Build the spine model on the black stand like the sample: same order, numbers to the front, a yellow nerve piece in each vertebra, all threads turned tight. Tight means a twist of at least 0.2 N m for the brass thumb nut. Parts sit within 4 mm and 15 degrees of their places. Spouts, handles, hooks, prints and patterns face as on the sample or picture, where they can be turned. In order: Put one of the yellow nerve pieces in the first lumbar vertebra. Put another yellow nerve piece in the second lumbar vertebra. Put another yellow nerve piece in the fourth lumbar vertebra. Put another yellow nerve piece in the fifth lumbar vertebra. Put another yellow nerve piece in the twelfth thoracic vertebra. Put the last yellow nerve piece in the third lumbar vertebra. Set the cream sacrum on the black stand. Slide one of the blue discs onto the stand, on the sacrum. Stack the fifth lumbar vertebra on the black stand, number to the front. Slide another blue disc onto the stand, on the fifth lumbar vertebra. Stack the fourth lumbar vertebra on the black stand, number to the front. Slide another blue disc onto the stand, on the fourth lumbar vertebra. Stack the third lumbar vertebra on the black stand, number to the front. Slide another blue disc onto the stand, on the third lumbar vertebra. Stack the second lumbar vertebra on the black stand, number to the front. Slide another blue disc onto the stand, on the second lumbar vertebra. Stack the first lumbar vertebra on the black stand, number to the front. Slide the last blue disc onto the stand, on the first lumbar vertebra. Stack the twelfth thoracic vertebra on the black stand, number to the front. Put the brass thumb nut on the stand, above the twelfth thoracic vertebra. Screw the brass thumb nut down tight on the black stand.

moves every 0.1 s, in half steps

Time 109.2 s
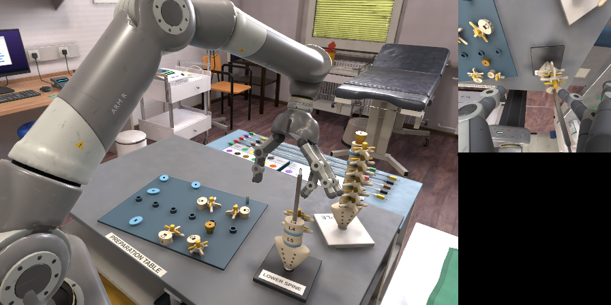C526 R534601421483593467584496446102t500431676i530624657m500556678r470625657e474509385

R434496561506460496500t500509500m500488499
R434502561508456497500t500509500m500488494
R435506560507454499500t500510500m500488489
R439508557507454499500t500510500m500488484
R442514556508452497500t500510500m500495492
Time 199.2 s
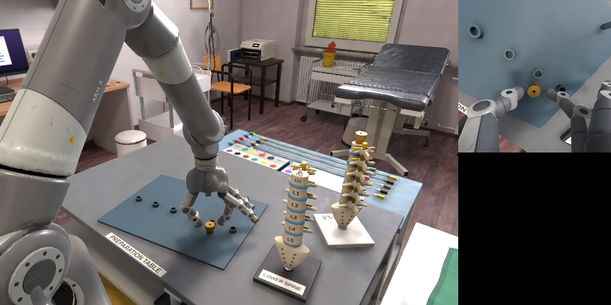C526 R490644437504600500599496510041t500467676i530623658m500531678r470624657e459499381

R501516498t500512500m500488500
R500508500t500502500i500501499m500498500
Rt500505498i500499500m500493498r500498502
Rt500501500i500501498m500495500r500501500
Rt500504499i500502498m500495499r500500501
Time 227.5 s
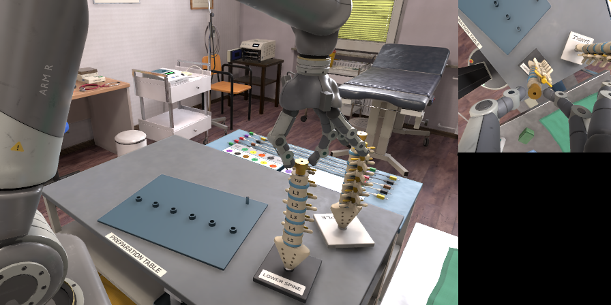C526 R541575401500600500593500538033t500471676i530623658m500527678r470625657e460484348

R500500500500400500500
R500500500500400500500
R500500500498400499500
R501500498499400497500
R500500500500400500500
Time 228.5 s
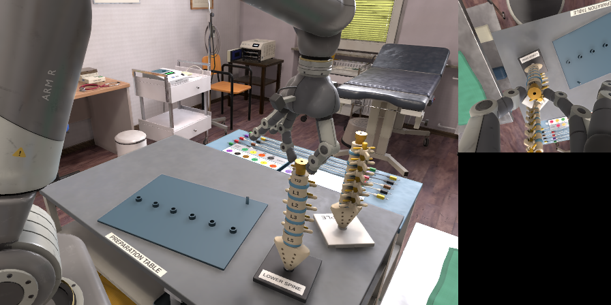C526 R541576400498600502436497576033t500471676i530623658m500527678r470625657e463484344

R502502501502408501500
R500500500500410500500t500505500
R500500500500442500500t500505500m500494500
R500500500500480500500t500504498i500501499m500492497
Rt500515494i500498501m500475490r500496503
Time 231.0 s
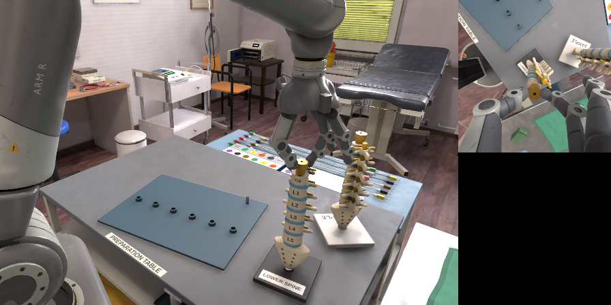C526 R541576401504600501595496530020t500477675i530600675m500520678r470595676e458483346

R498498499500576500500
R500498500500576500500
R499498502500576500500
R498498499500576500500
R500498500502576501500
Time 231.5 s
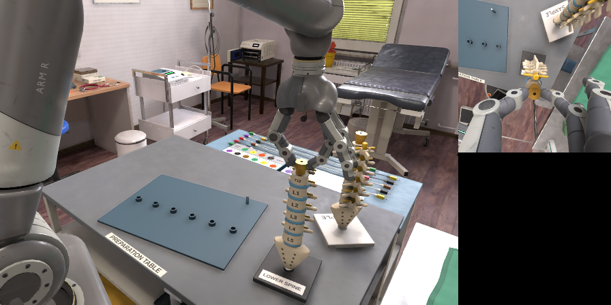C526 R541576401504600498591496458020t500477675i530600675m500521678r470595676e458484348

R500498500502576501500
R500498500500576500500
R499498502500576500500t500523490i500499500m500464482
R500498500500576500500t500509497m500485495e497504516
R499496502500572500500t500499500i500501500m500501500
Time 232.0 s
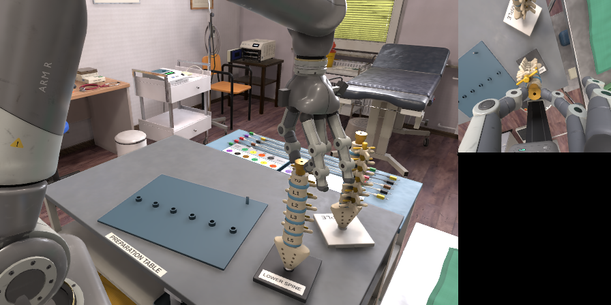C526 R541576401502600496540496408022t500476675i530598675m500521678r470595676e458485352

R499496502500548500500t500498500i500501500m500502500
R498498499t500497500m500502500
Rt500496500m500502500
hold
Rt500499500
Rt500499500i500509494m500502499r500511494
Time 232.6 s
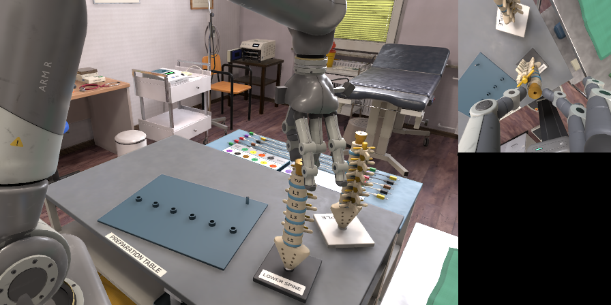C526 R541576401501600496527496404030t500472675i530600675m500525679r470595676e458485352

R500500500500496500500i500514491r500517491
R500500500502462501500i500515490r500520488
R501498498504424502500t500499500i500516489m500501500r500516489
R502496496504408502500i500512491r500513490
R501498498503406504500i500509493r500510492
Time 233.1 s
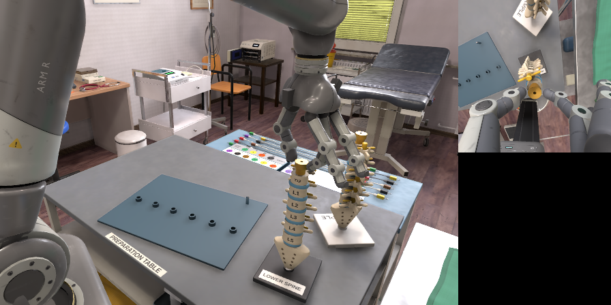C526 R541575400502600499568498426032t500471675i530620661m500527678r470618662e458484350

R500500500503406504500
R501500498501406503500i500502498
R499498497500404500500
R500500500500404500500r500501499
R500500500500402500500i500503498
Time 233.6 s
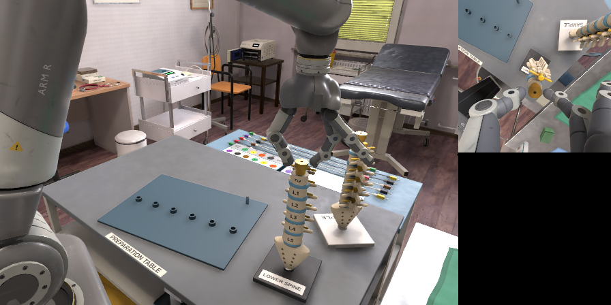C526 R541575400500600500600500509033t500471675i530622659m500527678r470624657e460484348

R500500500500402500500
R500500500500404500500i500502498
R500500500498404499500
R500500500499404497500
R500500500500402500500
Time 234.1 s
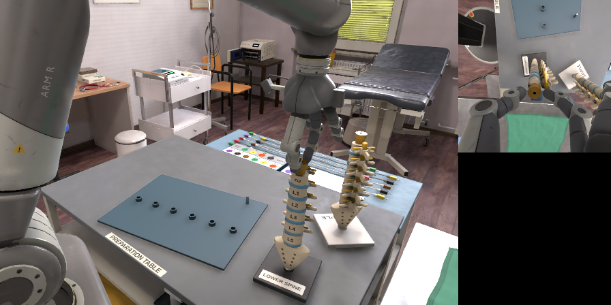C526 R541575401501600500552500585033t500471675i530625657m500527678r470625657e461484346

R501498498500404500500
R500500500500404500500
R500500500502404501500
R500502500504404502500
R501502498504406502500
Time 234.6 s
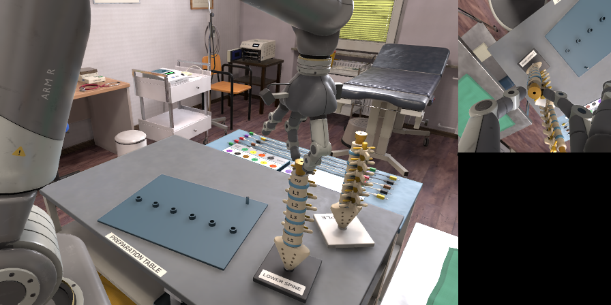C526 R541575401499600502463498593033t500471675i530625657m500527678r470625657e463484344

R501502498504406502500t500502500m500498500
R500500500502406501500t500504500m500496500
R502502501500406500500
R502500501500432500500t500504500m500496500
R500500500500472500500t500499500m500496500
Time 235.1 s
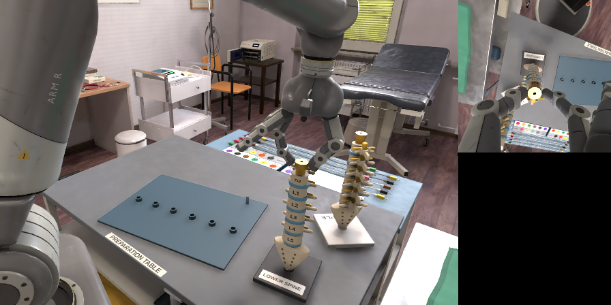C526 R541576400497600502407496536026t500474675i530625657m500524678r470625657e465485343

Rt500501500m500497499
Rt500512496i500495504m500480493r500495504
Rt500524490i500493506m500466483r500493506
R501500498500524500500t500529487i500493506m500459478r500493506
R501500498500556500500i500492506r500492506
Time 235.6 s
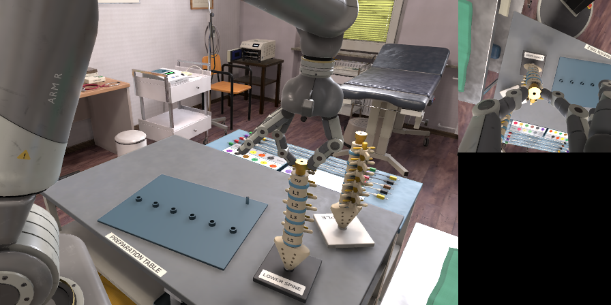C526 R541576400497600502408496540021t500477675i530619662m500521677r470619662e465485343

R500498500502572501500t500528488i500492506m500459478r500492506
R500500500502576501500i500492506r500492506
R500500500500576500500i500492505r500492505
R500500500500576500500i500492505r500492505
R500500500500576500500i500492505r500492505
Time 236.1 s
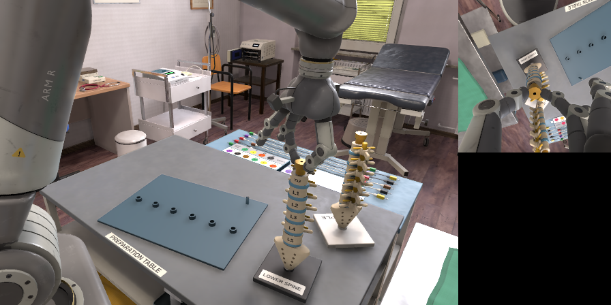C526 R541576400499600504457496590021t500477675i530607670m500521677r470607670e463484343

R500500500500576500500i500492505r500492505
R500500500500576500500
R500498500500576500500
R500500500502576501500
R500500500502576501500
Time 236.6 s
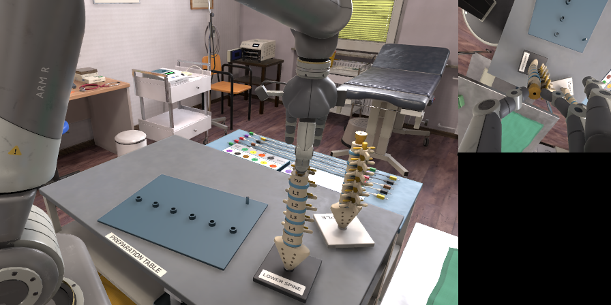C526 R541576400501600504528496596021t500477675i530599675m500521677r470599675e460483344

R500500500500578500500
R500500500500578500500
R500498500500576500500
R500500500500576500500
R500500500500578500500
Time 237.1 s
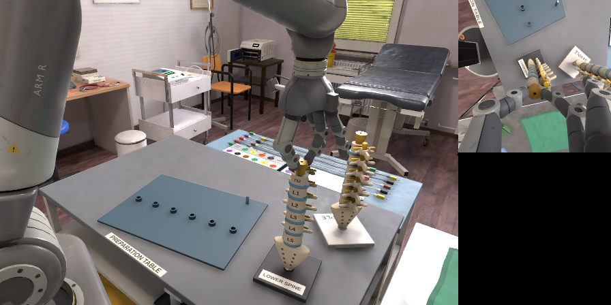C526 R541576400504600502585496552021t500477675i530599675m500521677r470599675e459483345

R500498500500578500500
R500500500500576500500
R500500500500576500500
R500498500502578501500
R500498500502578501500
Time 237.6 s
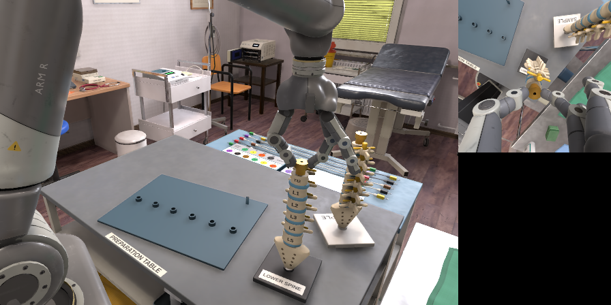C526 R541576400504600499598496482021t500477675i530599675m500521677r470599675e458484347

R500500500500576500500
R500500500500578500500
R500498500500578500500
R500498500500578500500t500525489m500462481
R500498500500578500500t500512496m500482493
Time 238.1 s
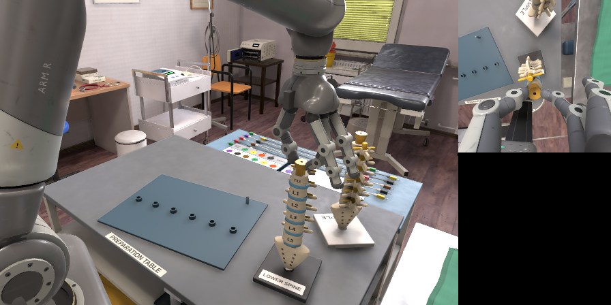C526 R541576401503600497562496421021t500477675i530599675m500521677r470599675e458484350

R500498500500578500500t500499500m500499500
R500498500500556500500t500498500m500501500
R502498501500524500500t500497500m500502500
Rm500502500
Rt500498500
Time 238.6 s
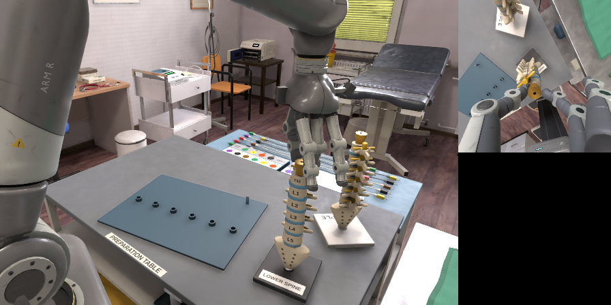C526 R541576401501600496526496404028t500474675i530599675m500524678r470599675e459485352

R498500499500498500500t500499500
R499500497502470501500t500499500i500507496m500501500r500507496
R501498498504430502500t500499500i500514491m500502500r500514491
R501496498504410502500t500498500i500515491r500515491
R498498499504406502500i500514490m500502500r500514490
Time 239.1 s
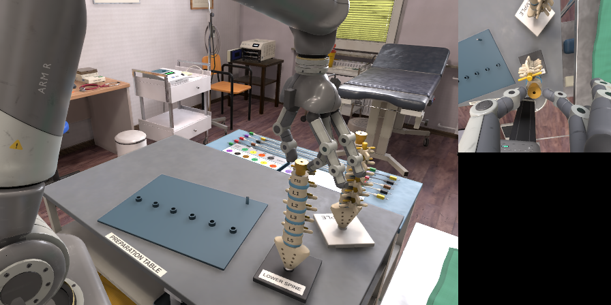C526 R541575400501600499571498430031t500472675i530613667m500526678r470613667e459484350

R498500499503406504500i500513490r500513490
R501500498501404503500i500510492r500510492
R501500498500402500500
R500500500500402500500i500503497r500503497
R500498500500404500500
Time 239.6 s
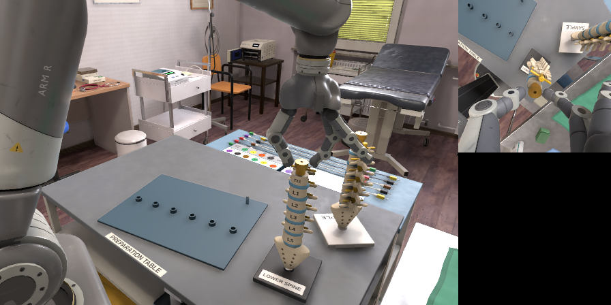C526 R541575400500600500599500515033t500471675i530623658m500527678r470623658e460484347

R500500500500404500500
R500500500500404500500i500504497r500503497
R500500500498404499500r500505496
R500500500498402499500i500503497
R500500500500402500500r500503497
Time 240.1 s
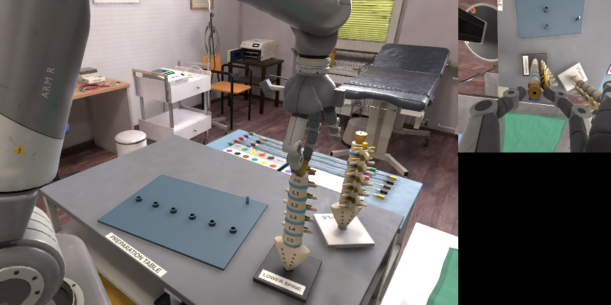C526 R541575400500600500547500588033t500471675i530625657m500527678r470625657e461484346

R501500498500404500500
R501500498500404500500
R500500500502404501500
R500500500503404499500
R500502500504404500500
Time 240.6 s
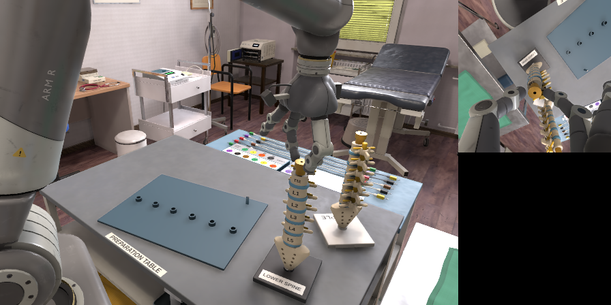C526 R541575400500600502458498591033t500471675i530625657m500527678r470625656e463484343

R500502500504406502500t500501500m500498500
R503502499501406503500t500504500m500495500
R500500500499404502500
R500500500500426500500t500504500m500495500
R500500500500466500500t500500501m500495500
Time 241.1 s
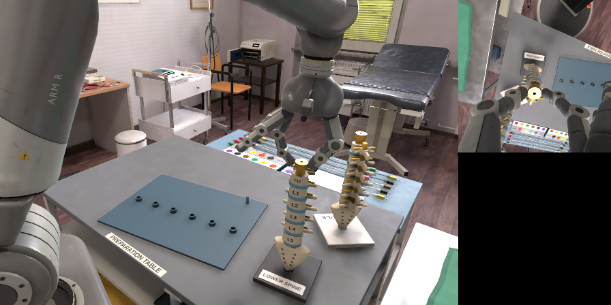C526 R541576400497600501406496534026t500474675i530625657m500523678r470625656e465485342

Rt500504499i500499501m500492498r500499501
Rt500515495i500494505m500476490r500494505
Rt500526489i500493506m500463480r500493506
R501500498500518500500t500529487i500493506m500459477r500493506
R501500498500548500500t500529487i500492506m500458477r500492506
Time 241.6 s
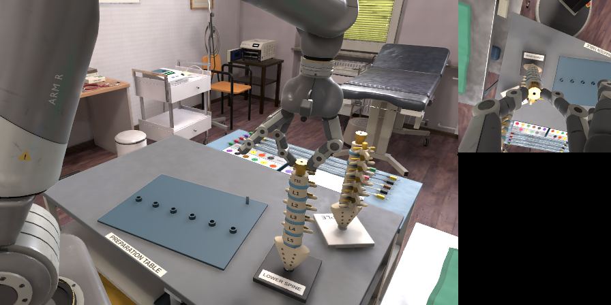C526 R541576400497600502410496543021t500476675i530618663m500520677r470618662e466485342

R501498498500570500500i500492506r500492506
R500500500502578501500i500492506r500492506
R500500500502568501500i500492505r500492505
R500500500500480500500i500492505r500492505
R501500498498454499500i500492505r500492505
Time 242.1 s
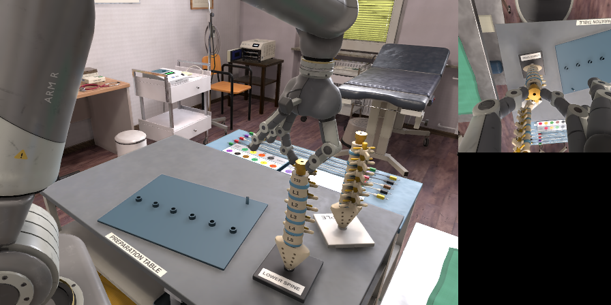C526 R541576400497600503425496566020t500477675i530606671m500520677r470606671e464484343

Ri500492505r500492505
hold
hold
R500500500500512500500
R500502500500526500500
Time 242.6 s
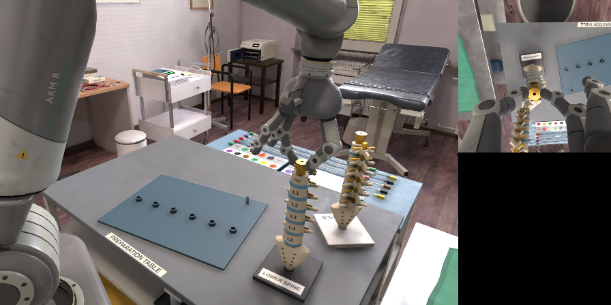C526 R541576400497600503429496570021t500477675i530599675m500520677r470599675e465484343

R498502499502532501500
R500502500502532501500
R500504500500530500500
R500502500500532500500
R503502499500532500500
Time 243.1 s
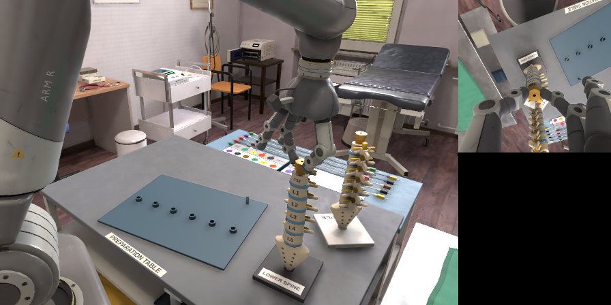C526 R540576400498600504452495588020t500477675i530599675m500520677r470599675e463484343

R504502500500530500500
R504502500500520500500
R503502499
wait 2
Rt500514495m500477491
Rt500501500m500499500
Rt500498500m500501500
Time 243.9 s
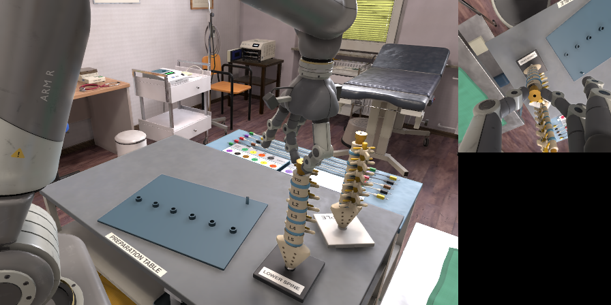C526 R541576400498600505461495592022t500477675i530599675m500522678r470599675e463484343

Rt500497500m500502500
Rt500496500m500502500
Rt500495500i500507496m500505500r500507496
Ri500514491m500505500r500514491
Ri500519488r500515491
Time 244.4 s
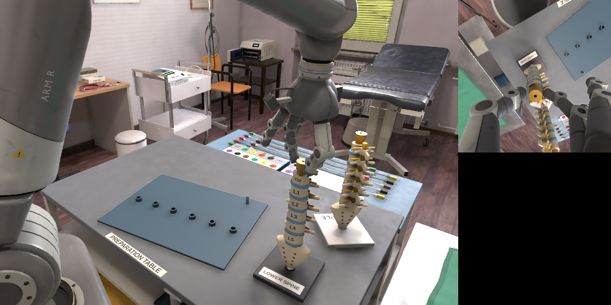C526 R541576400498600504462495593033t500471675i530607670m500528678r470608670e463484343

Rt500498501i500518487r500514490
Ri500513490r500513490
Rr500510492
Ri500504496r500507494
Ri500502498m500499500
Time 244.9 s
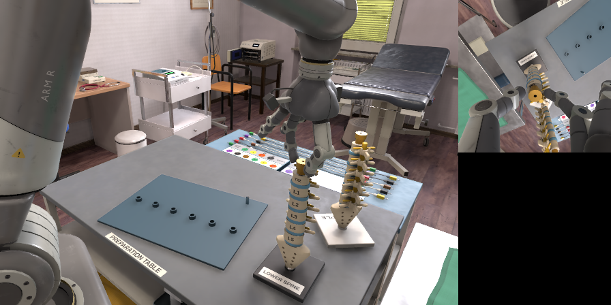C526 R541576400498600504462495593036t500470676i530623658m500529678r470624658e463484343

hold
Rr500502498
R498492499t500493500m500507500r500503497
R496480498
R495472496t500493500
R494470495r500504496
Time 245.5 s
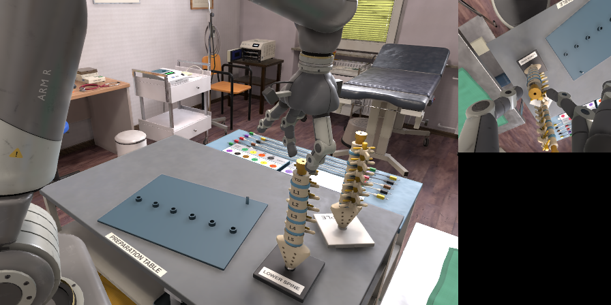C526 R540573400498600504462495592047t500464676i530624657m500534678r470622660e462483342

R495478497
hold
hold
hold
R492484494t500492500m500508500
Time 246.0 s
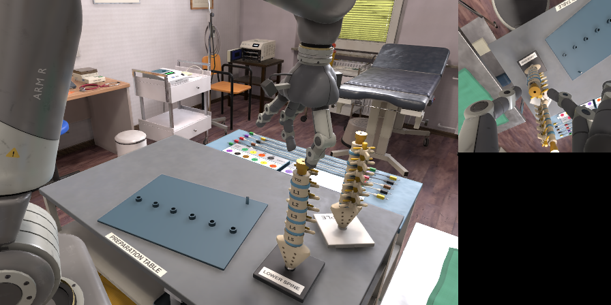C526 R540570400498600504462495593050t500462676i530624657m500535678r470622659e461483341

R480464486t500484500m500517500
R462448473t500481500m500519500
R446440460498500499500
R429438450496500498500
R420440445494500499500
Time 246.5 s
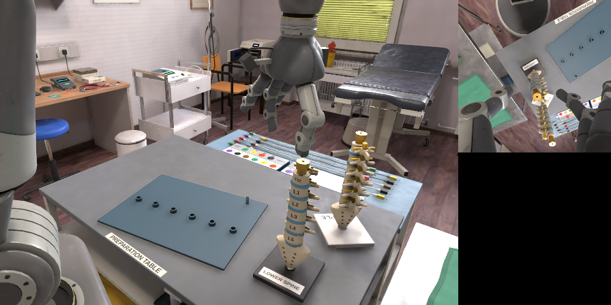C526 R528556391500600504462496592087t500444676i530624657m500554678r470622659e446479334

R423452449
R436470458496500500500
R459494471
R477510484
R489512495
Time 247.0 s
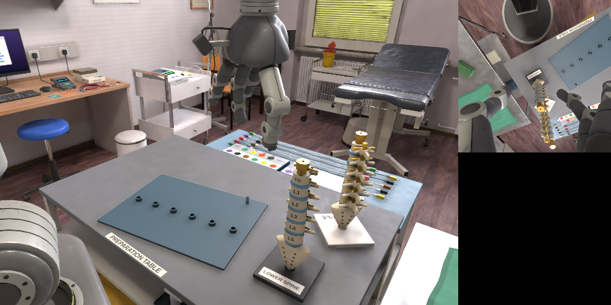C526 R513550381501600501462499593089t500443676i530624657m500555678r470622659e431478325

R496504498
hold
hold
hold
hold
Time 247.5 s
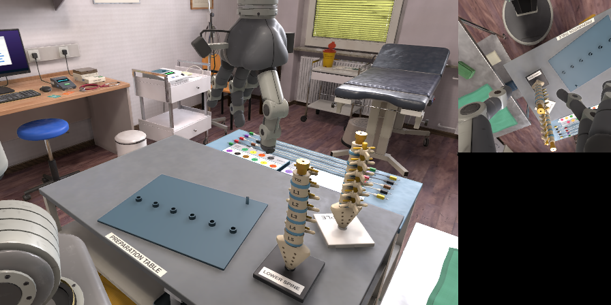C526 R513551381500600501462499593089t500443676i530624657m500555678r470622659e431478325

hold
hold
hold
hold
hold
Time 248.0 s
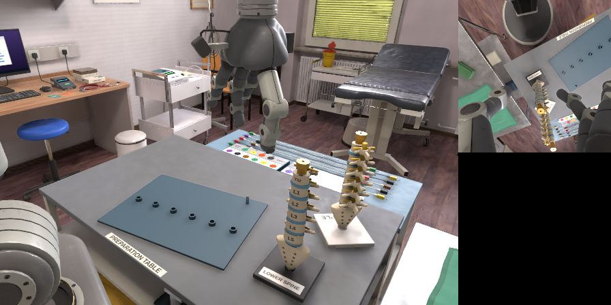C526 R513551381500600501462499593089t500443676i530624657m500555678r470622659e431478325

hold
hold
hold
hold
hold
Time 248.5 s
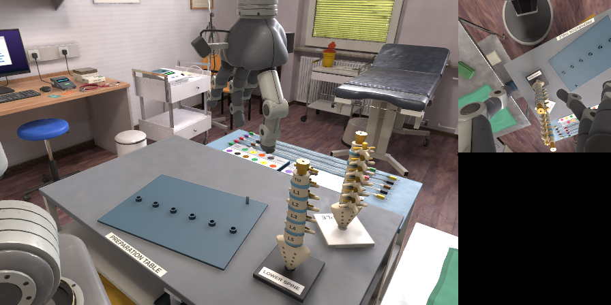C526 R513551381500600501462499593089t500443676i530624657m500555678r470622659e431478325

done
